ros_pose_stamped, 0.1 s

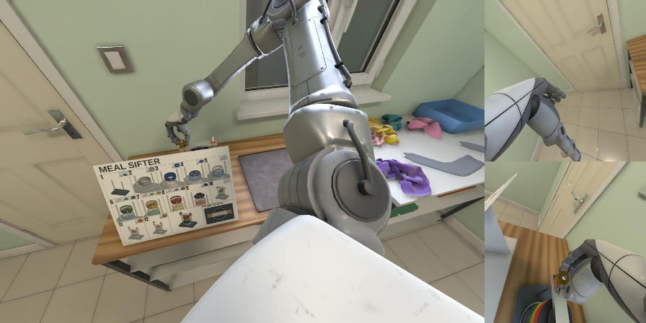R 637 -325 204, 0 0 -100, 93 37 0, 21, tips 15 31 133, 26 69 135, 6 68 135, -11 47 60. L 491 449 371, 0 0 -100, -100 0 0, 104, tips 9 10 133, 25 -112 135, 6 -113 135, -11 -113 131. Base. Head -51 45. Camera 106 -63 626, 44 -55 -71, -78 -62 0
right_pose: {position: {x: 0.6373, y: -0.3254, z: 0.2037}, orientation: {x: -0.560, y: -0.829, z: 0.000, w: 0.001}}
right_gripper: {position: 0.0210}
right_thumb: {thumb_x: 0.0155, thumb_y: 0.0313, thumb_z: 0.1333}
right_index: {index_x: 0.0261, index_y: 0.0692, index_z: 0.1351}
right_middle: {middle_x: 0.0065, middle_y: 0.0680, middle_z: 0.1349}
right_ring: {ring_x: -0.0107, ring_y: 0.0468, ring_z: 0.0602}
left_pose: {position: {x: 0.4908, y: 0.4494, z: 0.3712}, orientation: {x: 0.707, y: -0.707, z: 0.000, w: 0.002}}
left_gripper: {position: 0.1037}
left_thumb: {thumb_x: 0.0088, thumb_y: 0.0099, thumb_z: 0.1331}
left_index: {index_x: 0.0249, index_y: -0.1125, index_z: 0.1348}
left_middle: {middle_x: 0.0065, middle_y: -0.1126, middle_z: 0.1353}
left_ring: {ring_x: -0.0114, ring_y: -0.1133, ring_z: 0.1313}
base: {forward: 0.0000, left: 0.0000, turn_left: 0.000}
head: {pan: -0.898, tilt: 0.787}

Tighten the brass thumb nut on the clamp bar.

right_pose: {position: {x: 0.6357, y: -0.3261, z: 0.2028}, orientation: {x: -0.559, y: -0.829, z: 0.001, w: 0.001}}
right_gripper: {position: 0.0186}
right_thumb: {thumb_x: 0.0155, thumb_y: 0.0304, thumb_z: 0.1333}
right_index: {index_x: 0.0262, index_y: 0.0694, index_z: 0.1343}
right_middle: {middle_x: 0.0065, middle_y: 0.0681, middle_z: 0.1341}
right_ring: {ring_x: -0.0107, ring_y: 0.0461, ring_z: 0.0603}
left_pose: {position: {x: 0.4903, y: 0.4490, z: 0.3715}, orientation: {x: 0.707, y: -0.707, z: 0.000, w: 0.001}}
base: {forward: 0.0000, left: -0.0001, turn_left: 0.000}
head: {pan: -0.895, tilt: 0.786}
